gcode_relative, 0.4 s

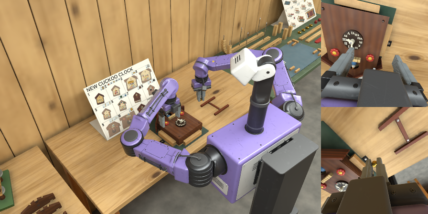R 541 -167 967, 0 0 -100, -35 -94 0, 13. L 496 73 977, 1 0 -100, -12 99 0, 94. Base. Camera -460 726 2031, 65 -41 -64, -57 -82 -5

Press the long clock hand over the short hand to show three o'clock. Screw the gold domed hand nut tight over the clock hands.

T1 G91 G1 X-22.7 Y84.3 Z-1.1 A0.3 B0.1 C7.8 S0.2
T2 G91 G1 X1.6 Y93.7 Z-4.3
